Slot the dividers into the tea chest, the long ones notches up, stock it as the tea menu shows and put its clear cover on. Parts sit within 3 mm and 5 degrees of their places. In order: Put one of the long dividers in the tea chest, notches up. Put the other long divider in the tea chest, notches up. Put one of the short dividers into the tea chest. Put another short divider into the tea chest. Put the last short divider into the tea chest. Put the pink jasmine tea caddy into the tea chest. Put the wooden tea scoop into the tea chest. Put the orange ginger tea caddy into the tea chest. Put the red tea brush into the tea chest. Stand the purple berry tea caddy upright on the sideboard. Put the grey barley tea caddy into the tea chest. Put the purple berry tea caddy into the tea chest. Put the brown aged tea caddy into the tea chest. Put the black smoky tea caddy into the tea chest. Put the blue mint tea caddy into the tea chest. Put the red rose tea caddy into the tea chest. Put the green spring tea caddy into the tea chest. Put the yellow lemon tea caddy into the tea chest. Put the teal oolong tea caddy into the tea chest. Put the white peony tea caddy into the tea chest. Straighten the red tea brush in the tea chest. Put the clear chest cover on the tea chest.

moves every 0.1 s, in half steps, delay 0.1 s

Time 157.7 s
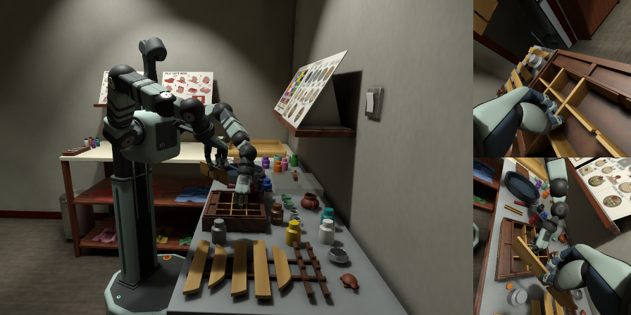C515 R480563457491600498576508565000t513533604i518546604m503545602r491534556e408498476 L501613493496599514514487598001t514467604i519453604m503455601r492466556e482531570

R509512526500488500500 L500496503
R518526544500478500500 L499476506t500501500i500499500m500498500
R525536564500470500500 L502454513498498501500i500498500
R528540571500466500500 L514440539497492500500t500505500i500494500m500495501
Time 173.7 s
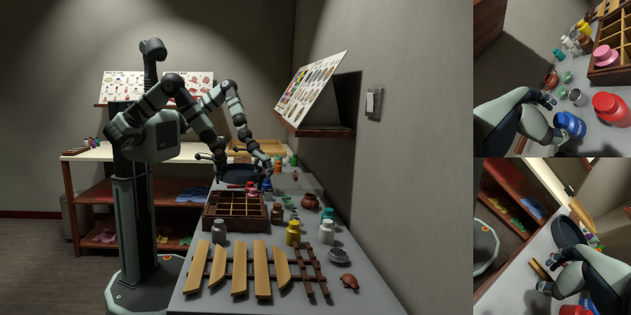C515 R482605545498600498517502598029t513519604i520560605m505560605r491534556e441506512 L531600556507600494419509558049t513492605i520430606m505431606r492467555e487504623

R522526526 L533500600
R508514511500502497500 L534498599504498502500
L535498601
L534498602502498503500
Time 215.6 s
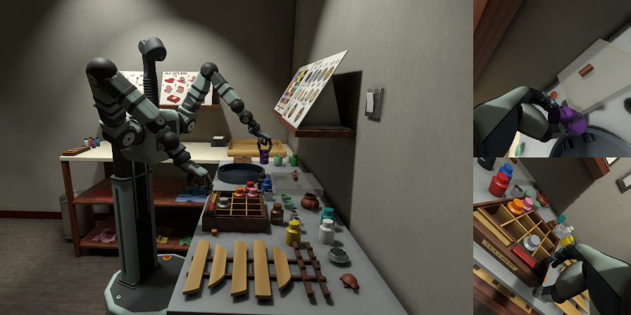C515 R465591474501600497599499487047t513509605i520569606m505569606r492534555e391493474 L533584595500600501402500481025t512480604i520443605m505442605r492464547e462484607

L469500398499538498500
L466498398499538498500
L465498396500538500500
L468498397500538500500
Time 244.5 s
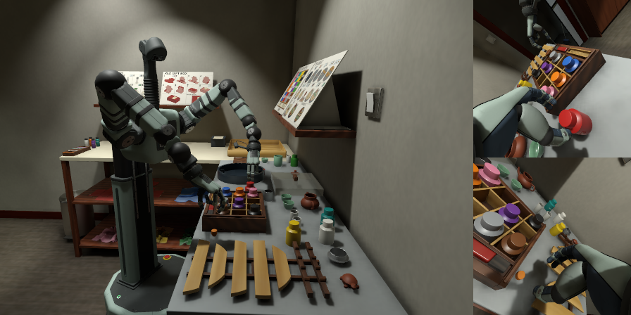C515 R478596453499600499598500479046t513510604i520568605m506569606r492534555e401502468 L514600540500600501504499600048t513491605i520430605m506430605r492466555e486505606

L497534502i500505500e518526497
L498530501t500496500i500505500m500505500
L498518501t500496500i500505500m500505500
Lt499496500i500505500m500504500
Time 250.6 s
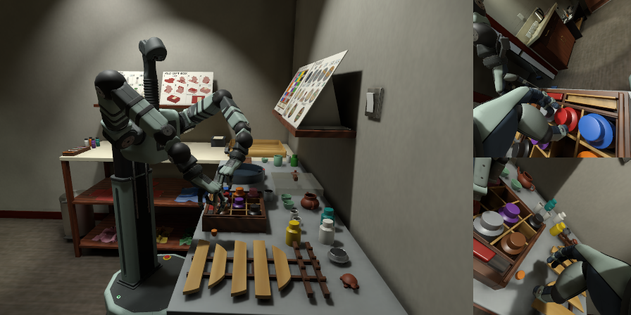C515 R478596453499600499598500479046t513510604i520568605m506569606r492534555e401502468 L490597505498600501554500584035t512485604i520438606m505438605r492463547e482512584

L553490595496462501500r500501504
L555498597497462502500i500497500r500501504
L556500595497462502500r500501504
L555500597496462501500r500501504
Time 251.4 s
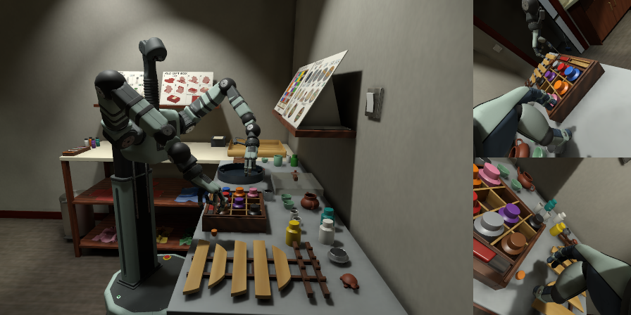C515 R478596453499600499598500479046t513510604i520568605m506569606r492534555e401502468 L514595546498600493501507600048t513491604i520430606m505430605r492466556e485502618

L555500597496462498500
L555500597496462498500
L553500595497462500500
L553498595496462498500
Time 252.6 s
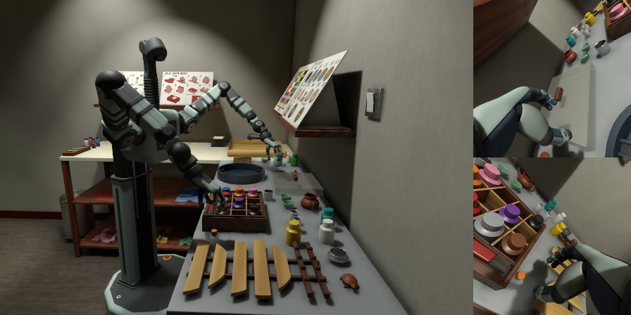C515 R478596453499600499598500479046t513510604i520568605m506569606r492534555e401502468 L550595607511599489426516565048t513491604i520430606m505430605r492466556e478507653

L554498592499462496500
L552498593499462496500
L552498593499462496500
L552498593499460496500e510526513
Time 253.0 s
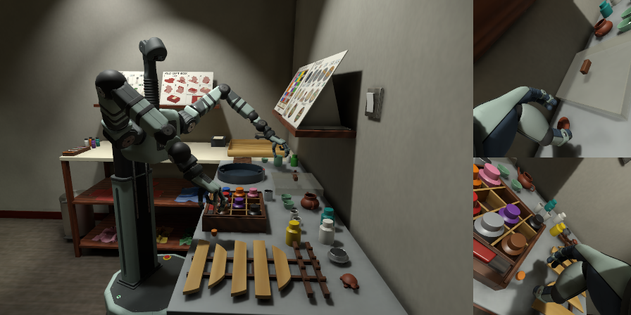C515 R478596453499600499598500479046t513510604i520568605m506569606r492534555e401502468 L563595627517598491411519541048t513491604i520430606m505430605r492466556e478510656

L552500593499460496500
L552498593499462496500
L554498592501462494500
L554498592502462496500
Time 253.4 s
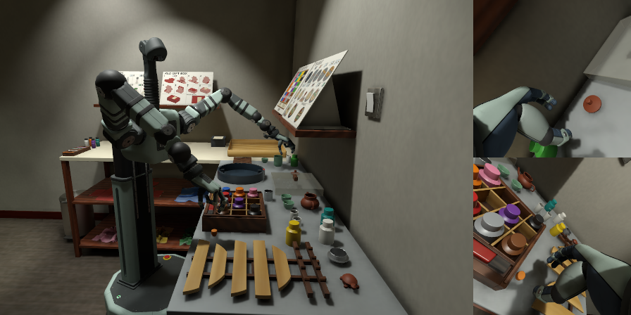C515 R478596453499600499598500479046t513510604i520568605m506569606r492534555e401502468 L575595648522598496403522514048t513491604i520430606m505430605r492466556e481516658

L553498591502462496500
L549502586501462494500
L544510579501466494500
L530520557500476497500
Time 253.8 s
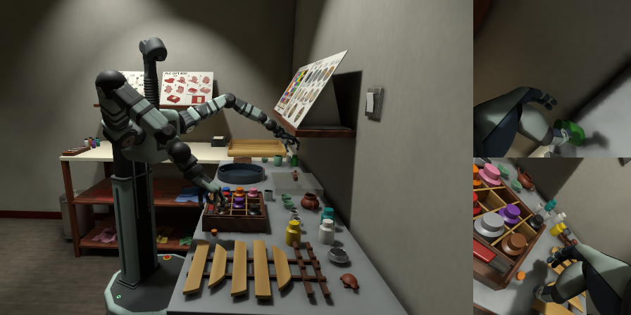C515 R478596453499600499598500479046t513510604i520568605m506569606r492534555e401502468 L587596667524597503404525487048t513491604i520430606m505430605r492466556e488526654

L516524531500488497500
L503516510502494499500
hold
L498496497
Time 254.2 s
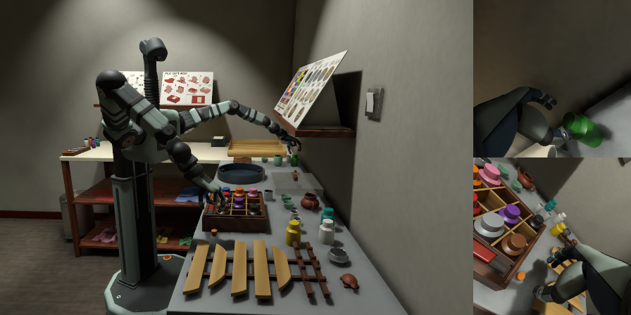C515 R478596453499600499598500479046t513510604i520568605m506569606r492534555e401502468 L590600674525597506406525478048t513491604i520430606m505430605r492466556e490531653

hold
hold
hold
hold
L496496498
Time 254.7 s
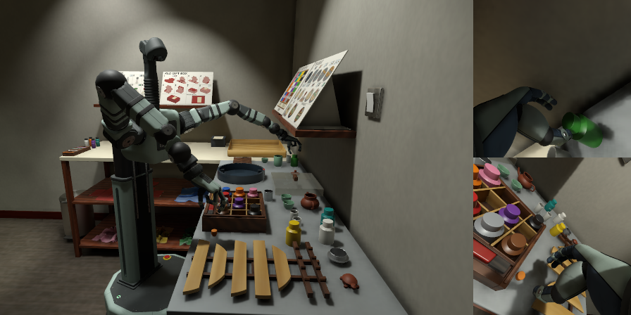C515 R478596453499600499598500479046t513510604i520568605m506569606r492534555e401502468 L590600673525597506406526478048t513491604i520430606m505430605r492466556e491531653

L494494495
hold
hold
hold
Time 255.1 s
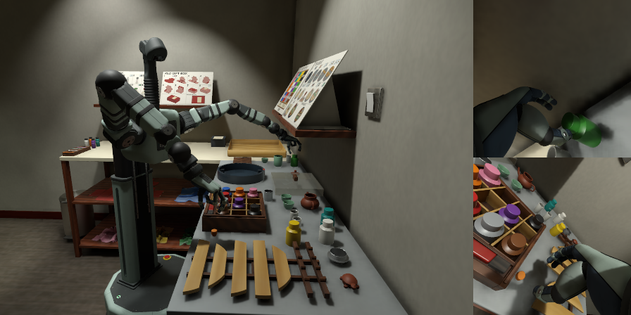C515 R478596453499600499598500479046t513510604i520568605m506569606r492534555e401502468 L590600673525597506406526478048t513491604i520430606m505430605r492466556e490530653

R499490498500496500500 L497512500t500497500i500502500m500502500
R499482498500490500500 L498526497499500498500t500495500i500504500m500505500
R497486500500482500500 L498534497t500495500i500504500
R497496500500474500500 L496530498t500495500i500505500m501505500
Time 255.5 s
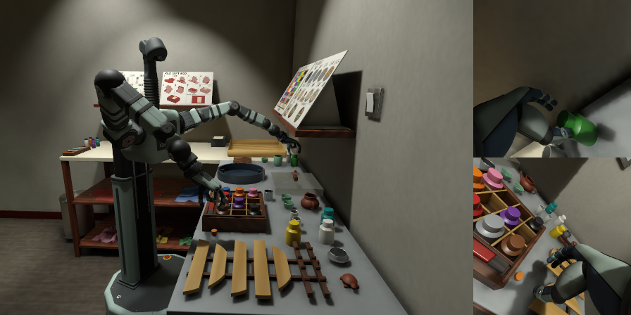C515 R478593453499600499599501487046t513510604i520568605m506569606r492534555e400502468 L590605673525597506406526478041t513487604i520434606m505434605r492466556e491533653

R497508500500478500500 L496516498t500496500i500506500m501505500
R497516500500486500500 Lt500496500i500506500m500505500
L497498500t500496500i500506500m500505500
Lt500496500i500507500m500505500
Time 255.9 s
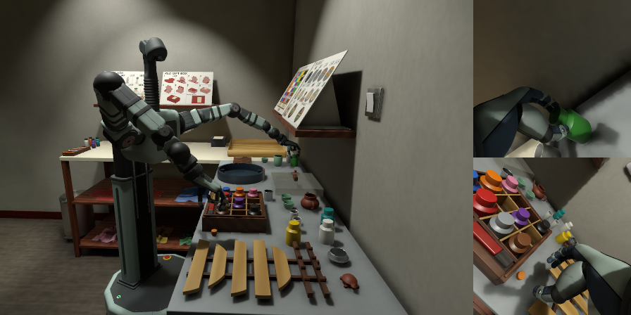C515 R478595453499600499600501498046t513510604i520568605m506569606r492534555e400504466 L590607672525597506406526478030t513483605i520440606m505440605r492466556e492535652

Lt500501500i500504500m500505500
R497500500 Lt500497499i499503499m500501499
Lt500491498i499504498m500502499r500500498
L496496498t501485497i499506498m500504498
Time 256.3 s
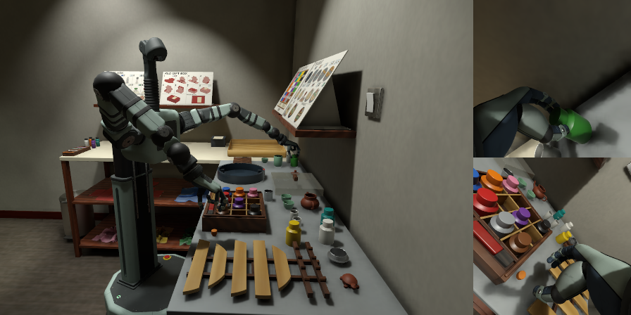C515 R478596453499600499600501498046t513510604i520568605m506569606r492534555e400504466 L590607672525597506406526478028t513483604i520442605m505442605r492466555e492535652

L491484492500502500500t501484497i499508498m500505498r500500497
L482470483499506498500m499506498
L464460462499510498500r500500498
L444456442500514500500r500500498
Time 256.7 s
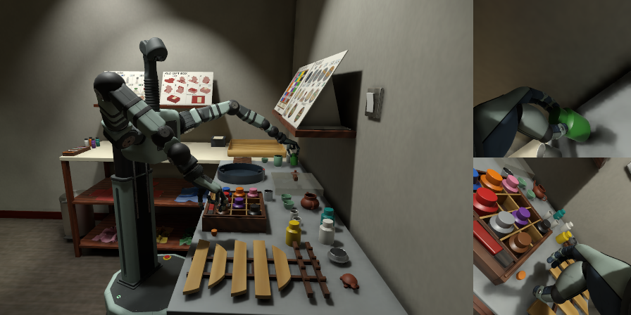C515 R479596453499600499600501498046t513510604i520568605m506569606r492534555e400504466 L586603668526597504405526482026t513481604i520443605m505442605r492466552e488527655

L433454427500516500500i499509498r500500498e454430522
L431454424500518500500e452436519
L435444429501518502500r500500498e453436510
L444430435501516502500
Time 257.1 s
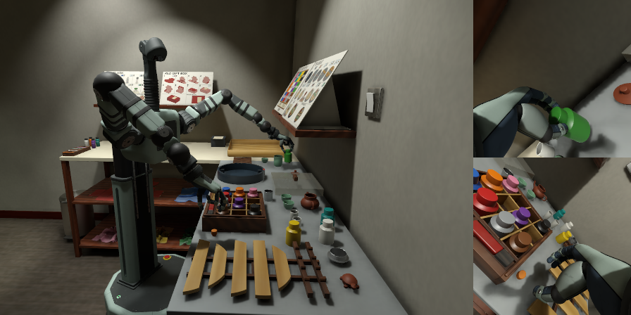C515 R478595453499600499600501498046t513510604i520568605m506569606r492534555e400504466 L573592653526596501404526494026t513481604i520443605m505443605r492466550e477512659

L455426436500514500500
L463432430500514500500i499508498r500499498
L469452416501516502500
L476474401501520502500
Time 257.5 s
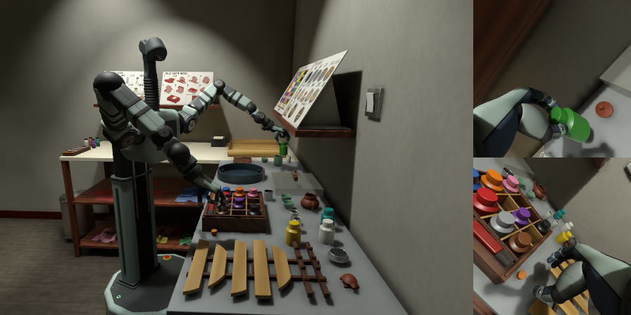C515 R478595453499600499600501498046t513510604i520568605m506569606r492534555e400504466 L564579638526597499404526505026t512481604i520443605m505443605r492465548e470501656

L478490394500520500500
L480496393498520501500r500499499
L478496394498520501500
L475496394500520500500
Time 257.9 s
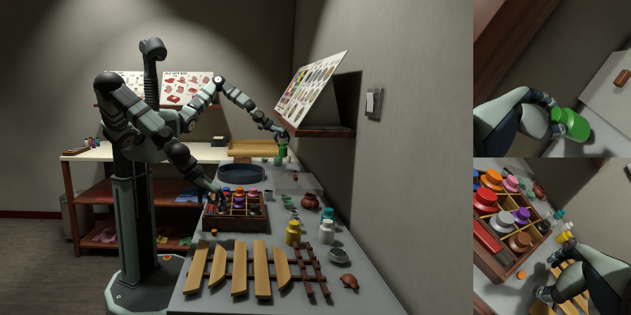C515 R478596453499600499600501498046t513510604i520568605m506569606r492534555e400504466 L560578614525597495405525519026t512481604i521443605m505443605r492464547e472497648

L473498393500520500500e516494461
L471498394500520500500
L469498396499522498500
L468496397499522498500
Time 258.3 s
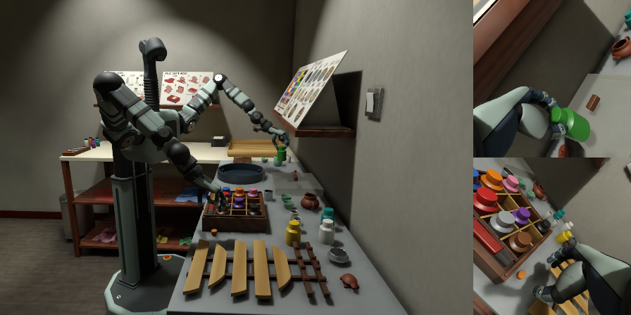C515 R478596453499600499600501498046t513510604i520568605m506569606r492534555e400504466 L555578591524597491409526533026t512481604i521443605m505443605r492464547e475495639

L467498395498520501500
L465498396500520500500
L463498398500520500500
L462498399500520500500
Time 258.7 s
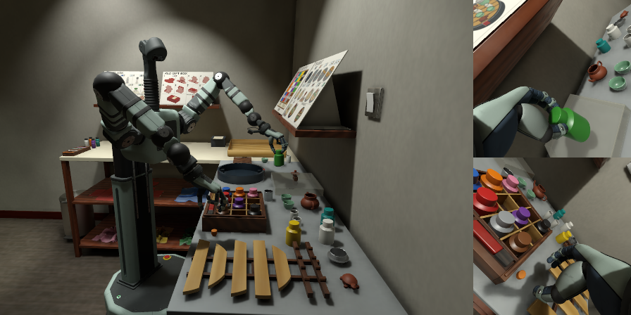C515 R478596453499600499600501498046t513510604i520568605m506569606r492534555e400504466 L548578568522597488415525547026t512481604i521443605m505443605r492464547e477494626

L460496400500520500500
L459496401500520500500
L457498402500520500500
L454498402498520501500
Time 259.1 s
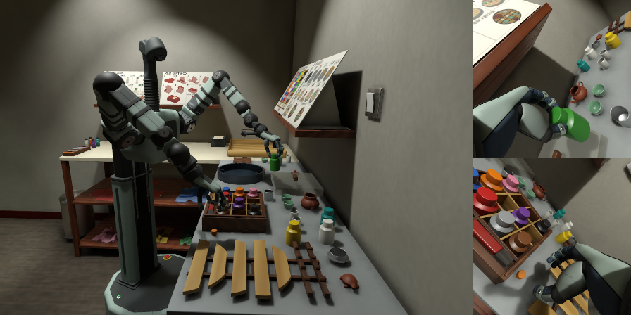C515 R478596453499600499600501498046t513510604i520568605m506569606r492534555e400504466 L539578546520597485423525559026t512481604i521443605m505443605r492464547e477493613

L453498403498520501500
L453496403499520498500
L451498404499520498500
L449498405500520500500
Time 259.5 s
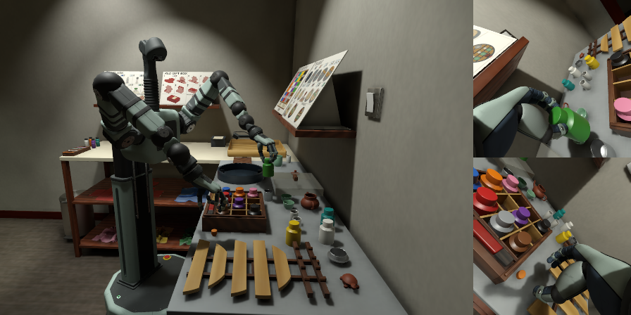C515 R478596453499600499600501498046t513510604i520568605m506569606r492534555e400504466 L529578524518597482433525569026t512481604i521443605m505443605r492464547e475495601

L448498407500520500500
L448498407500520500500
L446498408500520500500
L446498408499520498500e494528445
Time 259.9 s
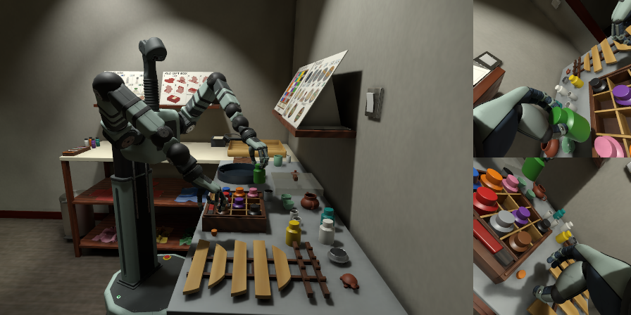C515 R478596453499600499600501498046t513510604i520568605m506569606r492534555e400504466 L518578503514597480444524579026t512481604i521443605m505443605r492464547e473498588

L446498408497520500500
L447500409498520501500
L450504413500520500500
L452516419500518500500
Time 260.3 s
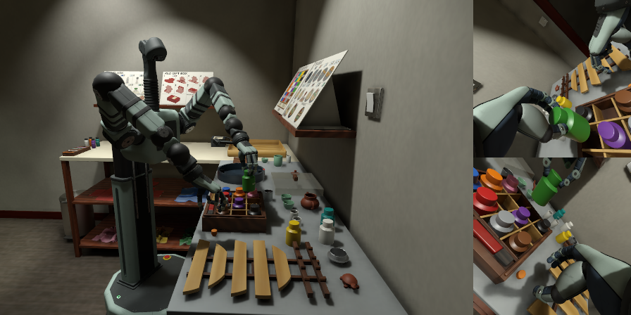C515 R478596453499600499600501498046t513510604i520568605m506569606r492534555e400504466 L507579483511597478456525586026t512481604i521443605m505443605r492464547e470505576

L462536436499514498500e504558452
L475550456499510498500e519564466
L487552480e524556479
L495544494e518542487
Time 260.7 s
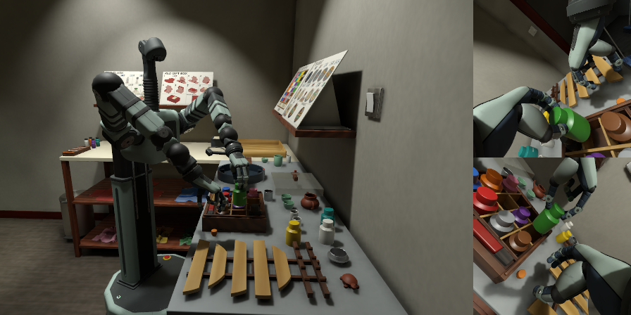C515 R478596453499600499600501498046t513510604i520568605m506569606r492534555e400504466 L500589472509597477463525590026t512481604i521443605m505443605r492464547e472516568

L498524501
hold
hold
L498498504
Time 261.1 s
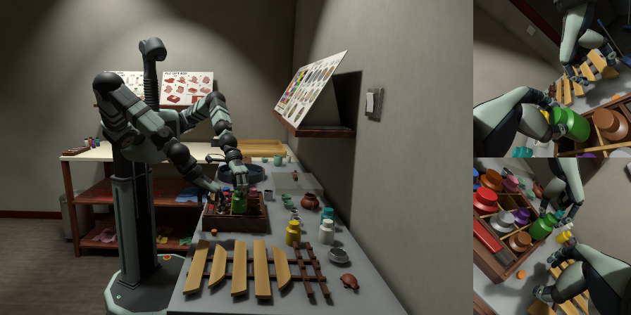C515 R478596453499600499600501498046t513510604i520568605m506569606r492534555e400504466 L500592472510597477463525590026t512481604i521443605m505443605r492464547e473518568

hold
hold
L499498506t502485496i498509498m501505499
R499496506 L500498507
L502498506
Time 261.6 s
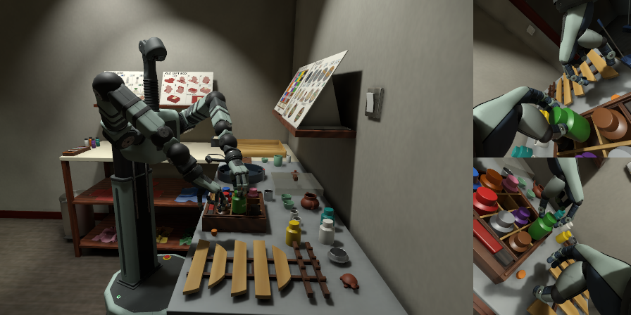C515 R478596453499600499600501498046t513510604i520568605m506569606r492534555e400503466 L500592472510597477463525590026t513481604i520443606m506442605r492464547e474518568

hold
hold
hold
L497500502504500502500
L497504502508500504500
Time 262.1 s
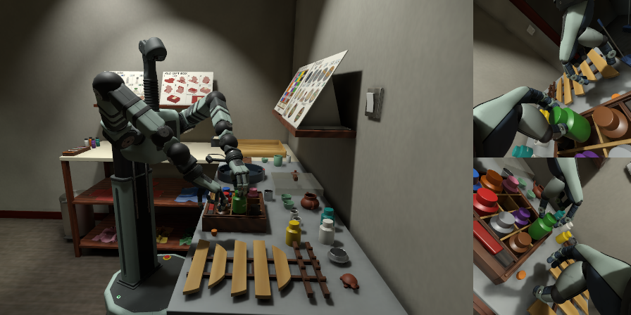C515 R478595453499600499600501498046t513510604i520568605m506569606r492534555e400503466 L501592472510597477463525590026t513481604i520443606m506442605r492464547e473519568

L497510502
L497516502501500502500
L500526503
R500498503 L500534503e510530493
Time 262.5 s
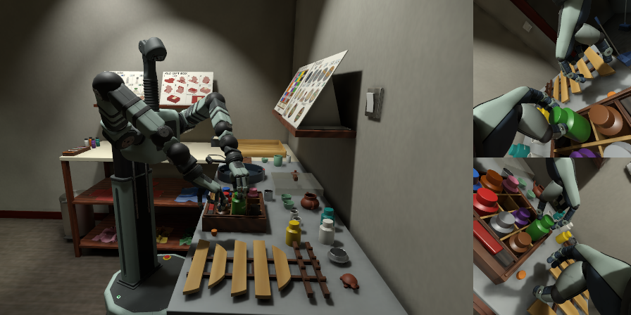C515 R478595453499600499600501498046t513510604i520568605m506569606r492534555e400503466 L500595472507598481463521590026t513481604i520443606m506442605r492464547e474521566

L500536503e516538495
L500536503e515536496
L501526504
L498516504
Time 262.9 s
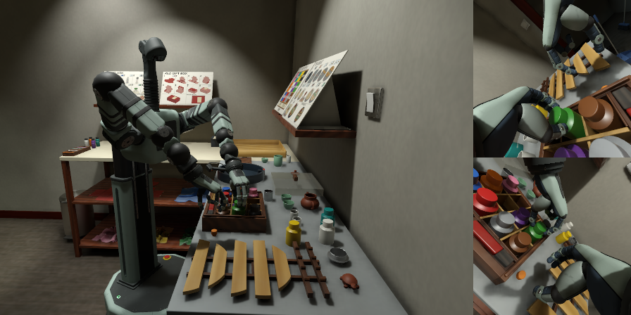C515 R478595453499600499600501498046t513510604i520568605m506569606r492534555e400503466 L500603472507598481463521590026t513481604i520443606m506442605r492464547e476527566

hold
hold
hold
L500500503t502489498i499507499m500504499
Lt501496500i500502500m500501500e504512499
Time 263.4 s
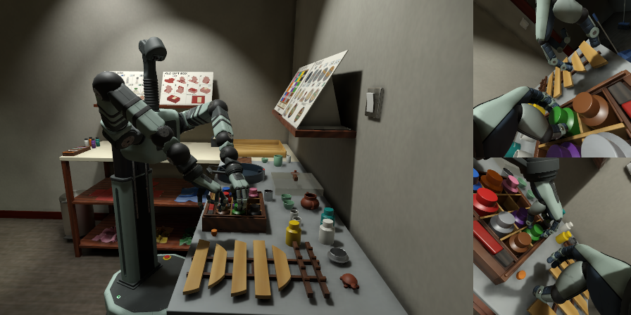C515 R478595453499600499600501498046t513510604i520568605m506569606r492534555e400503466 L500605472507598480463521590026t513481604i520443606m506442605r492464547e476528566

Lt500501500i500500499m500499500
L498494504i500499500e506508501
L498478504m500499500e505498504
L504462509t500501500i500499500m500499500
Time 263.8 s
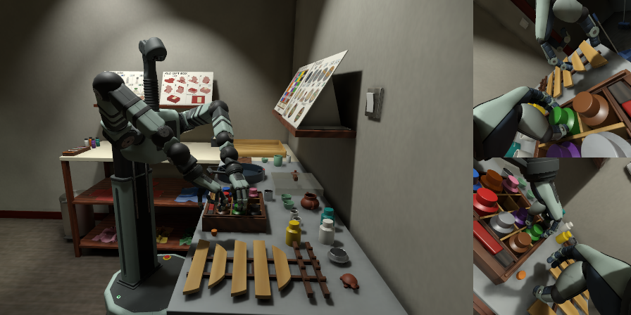C515 R478595453499600499600501498046t513510604i520568605m506569606r492534555e400503466 L500604472507598481463521590029t513483605i520441606m506441605r492464547e477528567

L520454527503498500500t500503500i500497500m500497500
L539458548507498502500t500506500i500492500m500493500r500501503
L556474565507496502500t500507500i500491500m500491500r500502505
L565490574508496504500t500504500r500502506
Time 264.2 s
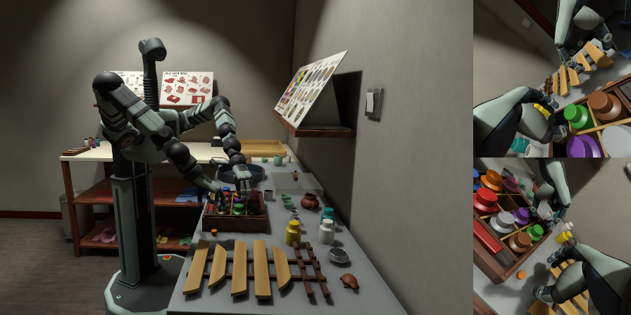C515 R478595453499600499600501498046t513510604i520568605m506569606r492534555e400503466 L506596479507598483461518590038t513487605i520436606m506436605r492465548e481521574

L566498578508496504500t500502500r500501505
L566498578508496504500r500500504
L566498578508496504500
L566498578508496504500
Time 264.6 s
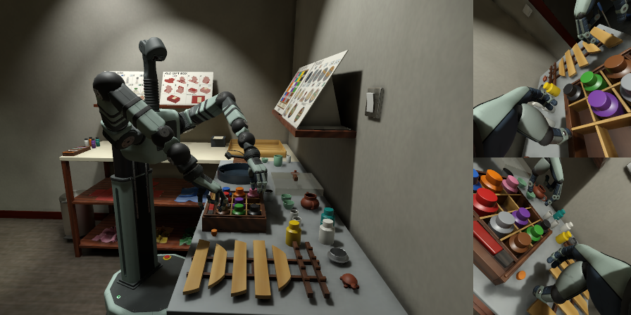C515 R478595453499600499600501498046t513510604i520568605m506569606r492534555e400503466 L521596495505599490458511590046t513490605i520431606m506431605r492466554e487518584

L565500577508496504500
L563502571507496502500
L547508553506496501500
L528514534504498502500
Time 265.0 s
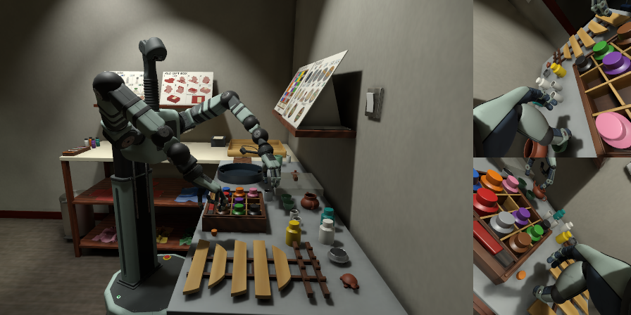C515 R478595453499600499600501498046t513510604i520568605m506569606r492534555e400503466 L535596511502600495455506589046t513490605i520431606m506431605r492466555e490518592

L510510517
hold
hold
hold
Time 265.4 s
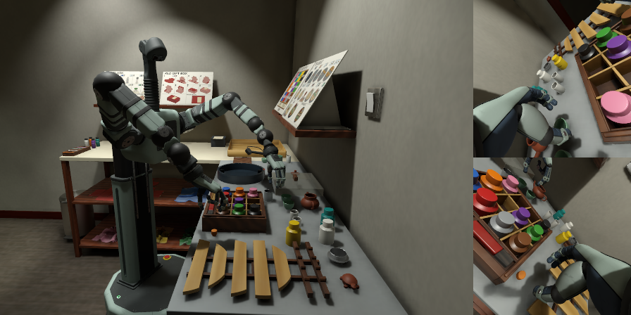C515 R478595453499600499600501498046t513510604i520568605m506569606r492534555e400503466 L537598514501600496455504589046t513490605i520431606m506431605r492466555e491519593

hold
hold
L498500501
hold
L498498501
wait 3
B502495500
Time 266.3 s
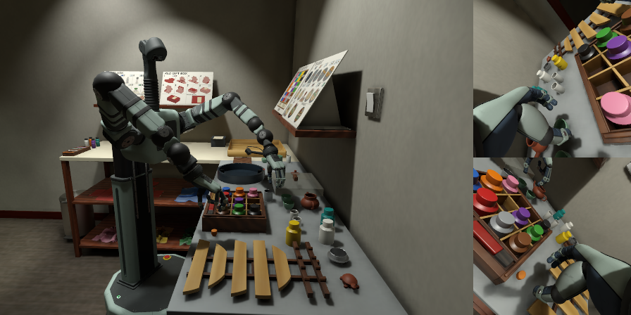C515 R478595453499600499600501498046t513510604i520568605m506569606r492534555e400503466 L537598513501600496455504589046t513490605i520431606m506431605r492466555e491519592

B507485500
B512474500
L497502492502500499500 B516464500
B520455500
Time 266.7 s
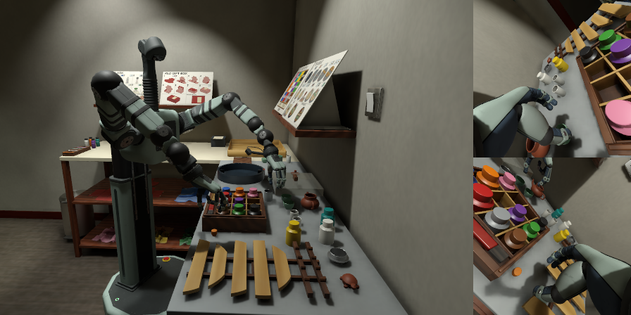C515 R478595446499600498600501498046t513510604i520568605m506569606r492534555e400504455 L537598506501600496455504589046t513490605i520431606m506431605r492466555e491520581

B523449500
B525444500
B526441500
B527440500
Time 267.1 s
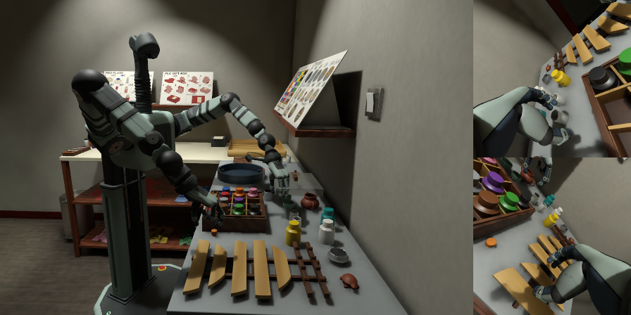C515 R477595420499600499600501498046t513510604i520568605m506569606r492534555e399503429 L536598480502600496455504589046t513490605i520431606m506431605r492466555e490519555

B527441500
B526443500
B523448500
B520455500
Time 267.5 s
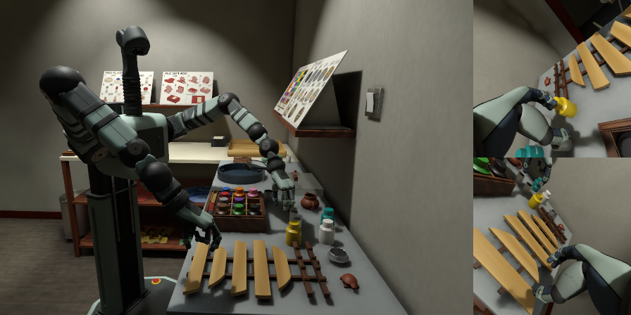C515 R477596392499600499600501498046t513510604i520568605m506569606r492534555e398503403 L535598452502600497455504589046t513490605i520431606m506431605r492466555e489519529

B516464500
B512473500
B507483500
hold
